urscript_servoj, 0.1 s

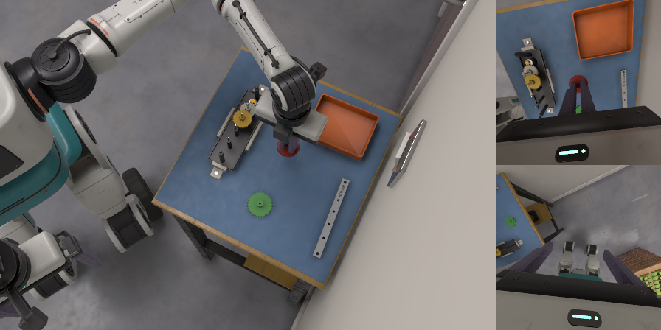R joints 126 1 -89 78 -55 99 -100, 367 62 1100, 0 0 -100, 0 -100 0, 128. L joints 90 103 -87 106 90 -92 -56, 304 552 876, 1 1 -100, 86 51 1, 10. Torso joints 296. Base. Camera 616 292 1950, -28 14 -95, 53 85 -3
servoj([2.1946, 0.0162, -1.5458, 1.3614, -0.9608, 1.7220, -1.7406]) # right
rq_move(0) # right
servoj([1.5629, 1.7920, -1.5205, 1.8483, 1.5780, -1.6026, -0.9804]) # left
rq_move(235) # left
set_torso([0.296])
set_base([0.000, 0.000, 0.0000])

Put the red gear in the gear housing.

servoj([2.1951, 0.0176, -1.5471, 1.3648, -0.9609, 1.7193, -1.7401]) # right
servoj([1.5979, 1.9085, -1.5051, 2.0240, 1.6031, -1.6533, -0.9205]) # left
rq_move(255) # left
set_base([0.000, 0.000, -0.0001])
